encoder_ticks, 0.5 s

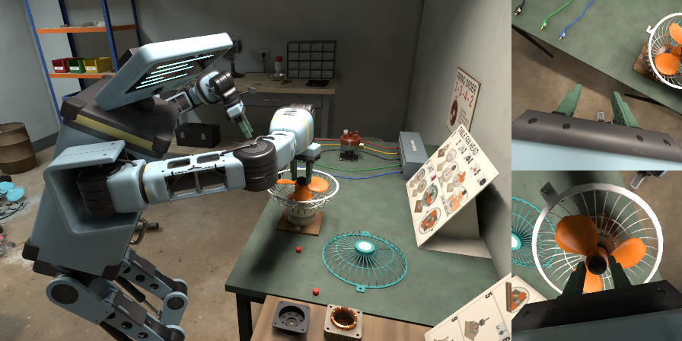R joints 122 4 -86 67 -89 95 -164, 571 12 968, 2 0 -100, -73 68 -1, 41. L joints 114 70 -61 135 -95 94 55, 432 286 1042, 42 -6 -91, -15 -99 0, 55. Torso joints 392. Base. Camera 328 -951 1467, 9 90 -43, 99 -12 -4
3432,2094,1070,2805,1032,3128,177,41,3340,2840,1350,3583,971,3123,2670,55,392,0,0,2048

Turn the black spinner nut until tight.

3432,2094,1070,2805,1032,3128,177,20,3340,2840,1350,3583,971,3123,2670,55,392,0,0,2048
